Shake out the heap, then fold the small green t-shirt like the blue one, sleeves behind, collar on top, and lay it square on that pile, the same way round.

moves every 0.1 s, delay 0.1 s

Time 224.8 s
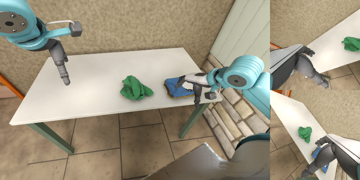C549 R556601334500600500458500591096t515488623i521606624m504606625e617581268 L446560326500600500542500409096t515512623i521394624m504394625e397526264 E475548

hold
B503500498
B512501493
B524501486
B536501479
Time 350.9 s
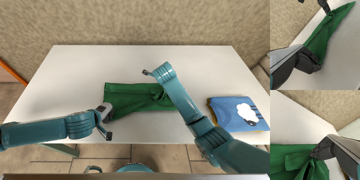C555 R542632349500600499567500574000t512548622i521543623m502551627e562603270 L470637308500600501475501403004t515464624i521443625m504446625e391584267 E500554

Lt500495500i500504500m500505500
Lt500495500i500504500m500505500
L499504499t500494500i500505500
Lt500495500i500505500m501500500
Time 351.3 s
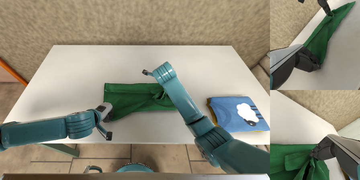C555 R542632349500600499567500574000t512548622i521543623m502551627e562603270 L470637308500600501475501403000t515462625i521447626m503451626e391584268 E500554

L499504498t500497499i500506499
Lt501484495i499509497m501506498
L499503498t503472488i498517492m501511495
Lt505460480i497524488m501514493
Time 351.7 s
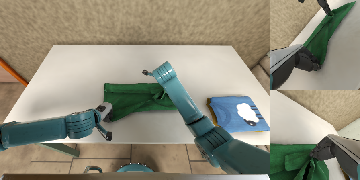C555 R542632349500600499567500574000t512548622i521543623m502551627e562603270 L470637308500600501475501403000t515462626i521448626m504451626e391584268 E500554

Lt505460479i497524487
L500504499
hold
hold
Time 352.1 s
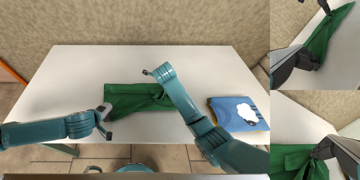C555 R542632349500600500567500574000t512548622i521543623m502551627e562603270 L470637308500600501475501403000t514459625i522448626m505459622e391584268 E500554

L499503500
hold
hold
Lt505464481
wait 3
L499499500500499500500
L498495502500498501500
L497490505500496501500
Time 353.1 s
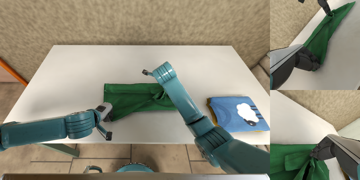C555 R542632349500600499567500574000t512548622i521543623m502551627e562603270 L470637307500600500475500403000t515458625i522447626m505459622e391584267 E500554

L497486507500495500500
L496486511500491500500
L495489515499488500500
L494493519500486500500
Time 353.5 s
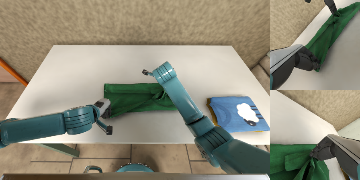C555 R542632349500600500567500574000t512548622i521543623m502551627e562603270 L468632310500600500484500401000t515458625i522447626m505459622e392584269 E500554

L495496520500485500500
L496499520500484500500
L497502519500484500500
L499505517501485501500e516505509
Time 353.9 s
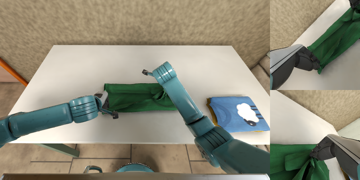C555 R542632349500600499567500574000t512548622i521543623m502551627e562603270 L466630319500600499506499400000t515457625i522447626m505459622e397585273 E500554

L500507516501485501500e516505509
L500509513500487500500
L500510509500489500500
L500508505500492500500
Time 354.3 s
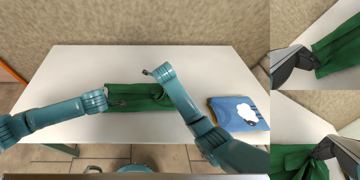C555 R542632349500600499567500574000t512548622i521543623m502551627e562603270 L466633326500600500528500404000t515457624i522446626m505459622e404588276 E500554

L500506503501495500500
L500504502501497500500
hold
hold
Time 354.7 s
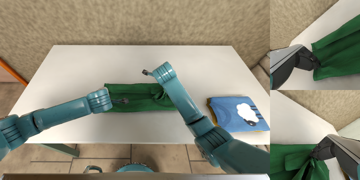C555 R542632349500600499567500574000t512548622i521543623m502551627e562603270 L466636327500600500536500407000t515457624i522446626m505459622e407590276 E500554

hold
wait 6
R500500502
R500499503 L500499501
R500499505 L500498502
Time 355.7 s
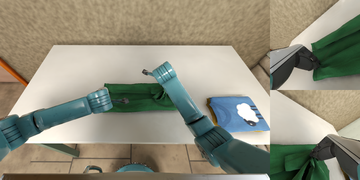C555 R542632350500600499567500574000t512548622i521543623m502551627e562602271 L466636327500600500536500407000t515456624i522446627m505459622e407590276 E500554

R500499507 L500498502
R500499506 L500498501
R500499504
R500500502
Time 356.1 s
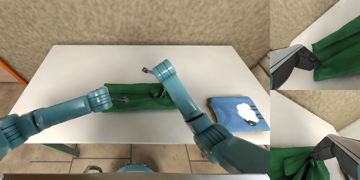C555 R542631352500600499567500574000t512548622i521543623m502551627e561601272 L466635328500600500536500407000t515456624i522446627m505459622e407590276 E500554

hold
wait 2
Rt507525487i497486492m503488493 Lt504470484i497524489m500503498
Rt505508495i500500499m501499497 Lt502488493i498509495m499491502
Rt504483502i501519503m501514499 Lt500513500i499491499m499476504
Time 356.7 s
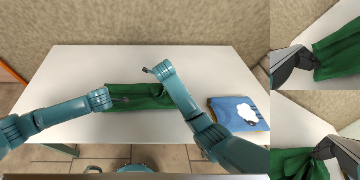C555 R542631353500600499567500574000t512548622i521543623m502551626e561601273 L466635328500600500536500407000t515456624i522446627m505458623e407590276 E500554

Rt504476502i500526502m501516499 Lt500521501i499483500m499475504
Rt504473503m500519500 Lt500525501i499482499m499475504
Rt502483501i499515500m501511500 Lt500515500i500488499m500488500
Rt500493500 Lt500505500i500497499m500494499
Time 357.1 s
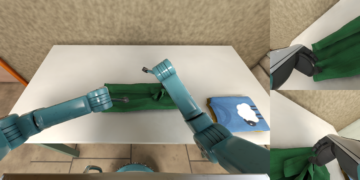C555 R542631353500600499567500574027t516526624i521568625m503569625e561601273 L466635328500600500536500407030t515476625i521429626m504432626e407590276 E500554

hold
hold
hold
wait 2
R500492503 L499492503
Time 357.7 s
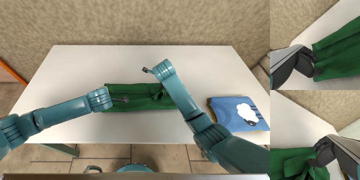C555 R542631353500600499567500574035t515522624i521571625m504572625e561601273 L466635328500600500536500407034t515478625i521429625m504429625e407590276 E500554

R500483505 L498483506
R500477507 L498477507
R500476507500498500500 L498476507499501500500
R503480505500492500500 L499480505499506500500
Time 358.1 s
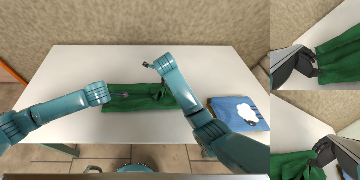C555 R542624355500600500567500574035t515522624i521571625m504572625e561599276 L465627330500600500536500407034t515478625i521429625m504429625e407588278 E500554

R506486503500485500500 L500487502500511500500
R507490501500482500500e525498500 L501490500500514500500
R508492501500482500500e527498500 L501492500500514500500
R509493501500482500500e524498498 L501493500500514500500e487489501
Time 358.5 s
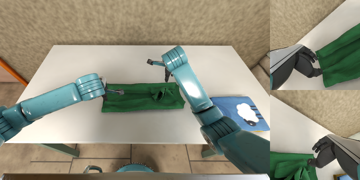C555 R544618356500600500549500587035t515522624i521571625m504572625e567598277 L465621331500600500520500402034t515478625i521429625m504429625e403584280 E500554

R509493501500482500500 L502494500500514500500
R509494501500481500500 L503495500500514500500
R510495500500481501500 L503496500500514500500
R510496500500482501500 L503496501500514499500
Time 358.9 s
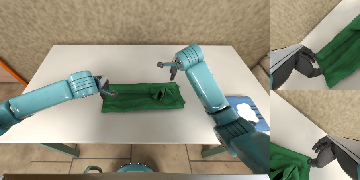C555 R548615356501600500523500597035t515522624i521571625m504572625e577597276 L466619331499600500499500400034t515478625i521429625m504429625e399580280 E500554

R510496501500482500500 L503497501500514499500
R510497501500482500500 L503497500500514500500
R510497500500482500500 L503497500500514500500
R510498500500482500500 L504497500499514500500
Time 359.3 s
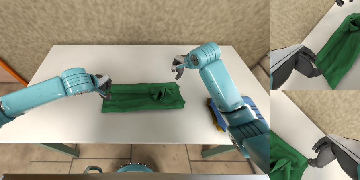C555 R553613356500600500496500600035t515522624i521571625m504572625e585595274 L468617331500600500478500402034t515478625i521429625m504429625e395577279 E500554

R510499500500482501500 L503497500499514500500
R509500501500482501500 L503496500500514500500
R508500501500482500500 L503495500500514499500
R508500500500482500500 L503495500500514499500
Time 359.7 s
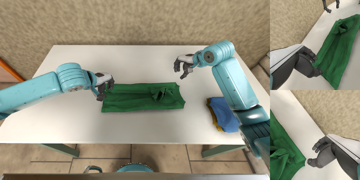C555 R557613357500600500469500595035t515522624i521571625m504572625e592592273 L469616331500600500458500409034t515478625i521429625m504429625e392574279 E500554

R508500500500482500500 L504495500500514500500
R507501500500482500500 L504495499500514500500
R507502500500482500500 L504495499500514500500
R506502500500482500500 L504496499500514500500
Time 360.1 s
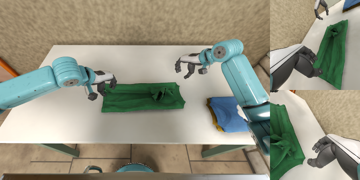C555 R560613356500600500444500583035t515522624i521571625m504572625e597589274 L471613331500600500439500420034t515478625i521429625m504429625e391571279 E500554

R507503500500481500500 L504496499500514500500e498490504
R507504500500481500500 L504495499500514500500
R506504500500482500500 L505494499500514500500
R506505500500482500500 L505496498499514500500
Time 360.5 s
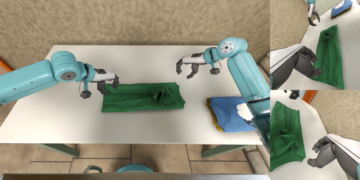C555 R563615357500600501423500564035t515522624i521571625m504572625e599585276 L473611331500600500424500435034t515478625i521429625m504429625e390567281 E500554

R506505500500482500500 L505496498499514500500
R505505500500482500500 L506495497500514499500
R505506500500482500500 L506495498500514499500
R505506500500484500500 L505496498500512500500
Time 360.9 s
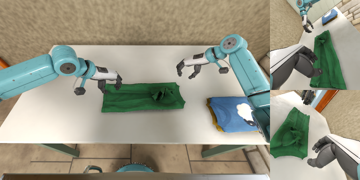C555 R565617357500600501409499541035t515522624i521571625m504572625e598582280 L475609330500600500412500453034t515478625i521429625m504429625e391566283 E500554

R504505500500487499500 L504497498500510500500
R503504500500490499500 L503498499500508500500
R502502500499493500500 L501498500500505500500
R501501500
